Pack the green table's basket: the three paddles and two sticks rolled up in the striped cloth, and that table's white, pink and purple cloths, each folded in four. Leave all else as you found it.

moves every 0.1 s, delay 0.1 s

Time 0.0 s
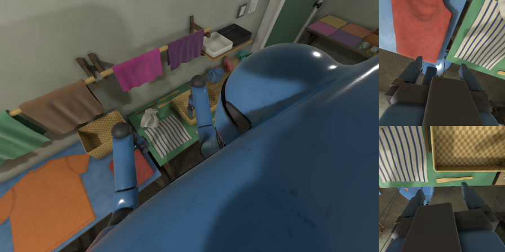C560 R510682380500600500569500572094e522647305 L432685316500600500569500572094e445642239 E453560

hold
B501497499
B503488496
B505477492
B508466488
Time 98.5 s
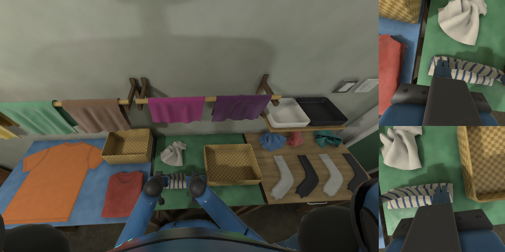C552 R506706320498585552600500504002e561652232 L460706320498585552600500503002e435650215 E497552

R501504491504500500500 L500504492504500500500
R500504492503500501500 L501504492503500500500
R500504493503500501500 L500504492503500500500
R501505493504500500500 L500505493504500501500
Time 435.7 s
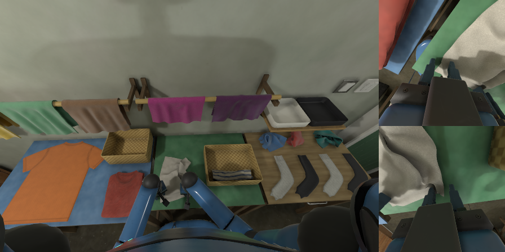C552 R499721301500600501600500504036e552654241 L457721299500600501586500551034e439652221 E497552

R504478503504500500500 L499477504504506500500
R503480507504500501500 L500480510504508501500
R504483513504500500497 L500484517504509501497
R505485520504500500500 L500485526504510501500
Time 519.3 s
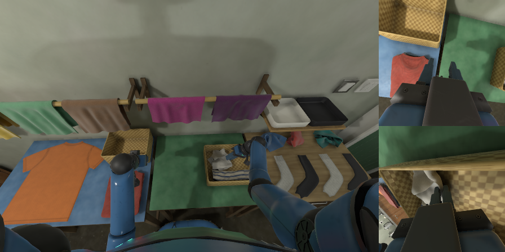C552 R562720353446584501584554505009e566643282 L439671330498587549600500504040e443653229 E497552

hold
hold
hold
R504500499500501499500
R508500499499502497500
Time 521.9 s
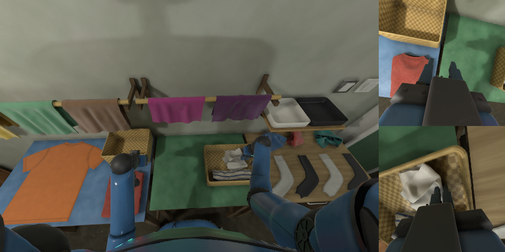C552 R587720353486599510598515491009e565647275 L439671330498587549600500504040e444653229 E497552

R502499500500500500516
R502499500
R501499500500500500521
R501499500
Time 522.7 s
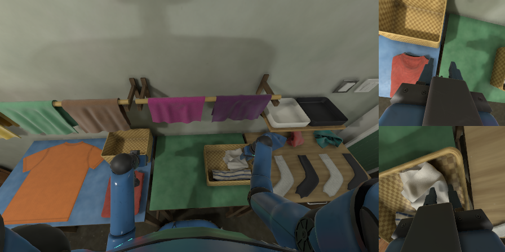C552 R588719353485598509598515491031e565647275 L439671330498587549600500504040e444653229 E497552

R500481499501500497500
R495478501501498496500
R489475503501496495503
R484473504501495495500
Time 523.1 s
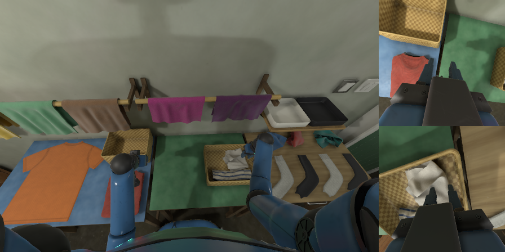C552 R588710353490599511599511492031e563648273 L439671330498587549600500504040e444653229 E497552

R480473505502494495504
R481476505502494495500
R485481504502495496500
R492490502501497498500
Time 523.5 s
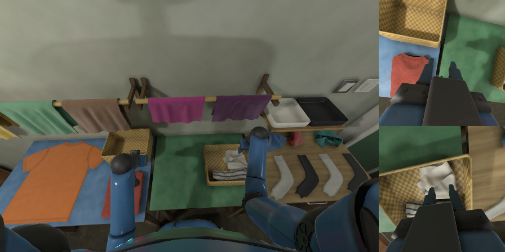C552 R580699355498599513600502501035e559649271 L439671330498587549600500504040e444653229 E497552

hold
hold
hold
hold
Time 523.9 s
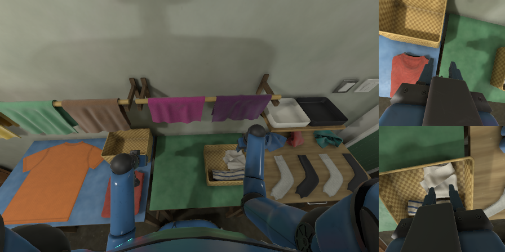C552 R578696355499599514600500504035e558649271 L439671330498587549600500504040e444653229 E497552

R493503499499497500495
R486507499498494499487
R482510498498492499500
R479511498498491499480
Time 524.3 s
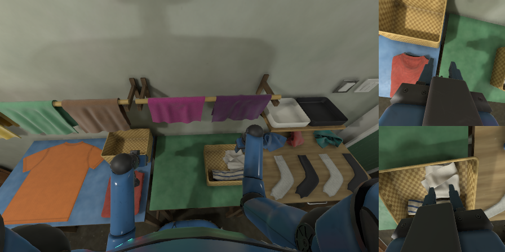C552 R575698355499599512600500508035e557649271 L439671330498587549600500504040e444653229 E497552

R478512498498491500500
R479513499498491500491
R482515499498492500500
R485515499498493500500
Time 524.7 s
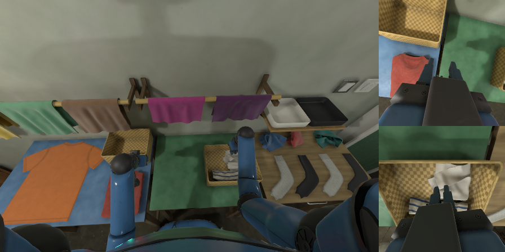C552 R566703355498600509598500522012e555649271 L439671330498587549600500504040e444653229 E497552

R489516499498495500500
R492517500498497499500
R495518499499498499500
R497520499500498500500
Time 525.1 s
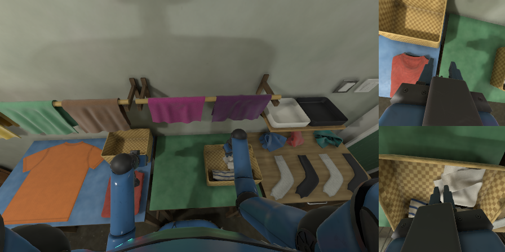C552 R561711355499600505595500530012e554649272 L439671330498587549600500504040e444653229 E497552

R498522499
R499520500
R500512500
hold
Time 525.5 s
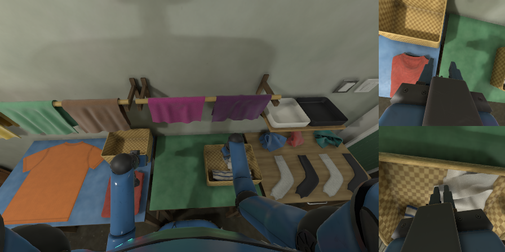C552 R560720354498600505595500531012e554649273 L439671330498587549600500504040e444653229 E497552

R500500500
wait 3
R500500500
R500501500
hold
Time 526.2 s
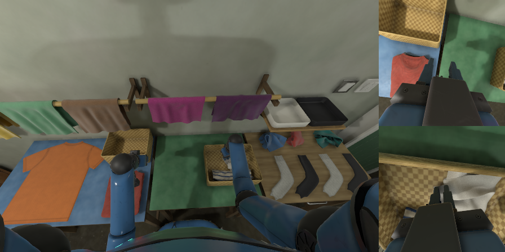C552 R560721354498600505595500531012e554649273 L439671330498587549600500504040e444653229 E497552

hold
R500500500
R500501500
hold
R501501501
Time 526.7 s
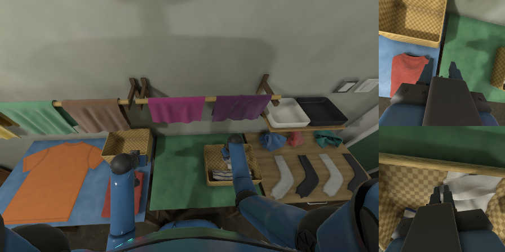C552 R560722354499600505595500531012e554649273 L439671330498587549600500504040e444653229 E497552

R501500504
R500500506
R500501506
R501501506
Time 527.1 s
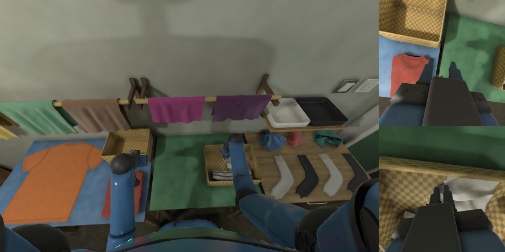C552 R560722356499600505595500531012e554648275 L439671330498587549600500504040e444653229 E497552

R501500506
R500500506
R500501505
R501501506
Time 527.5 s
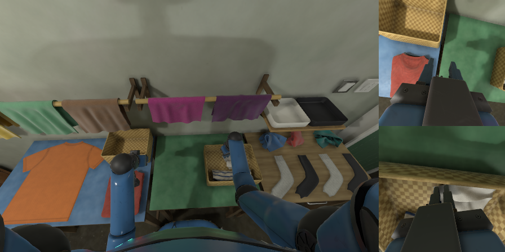C552 R560722359499600505595500531012e554647278 L439671330498587549600500504040e444653229 E497552

R501501506
R500501506
R500501506
R501500506
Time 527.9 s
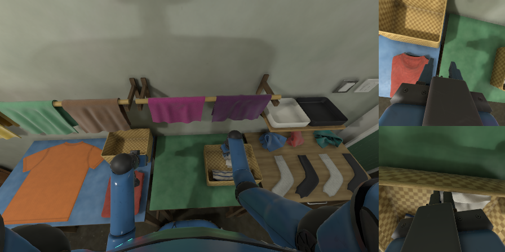C552 R560722361499600505595500531012e554646280 L439671330498587549600500504040e444653229 E497552

R501500507
R500501505
hold
hold
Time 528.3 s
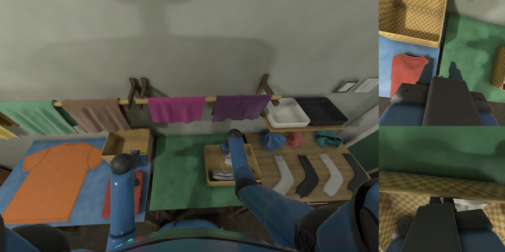C552 R561722363499600505595500531012e554644283 L439671330498587549600500504040e444653229 E497552

R500490498500496499500
R501482497500492498500
R501484497500490499500
R500489496500489499503
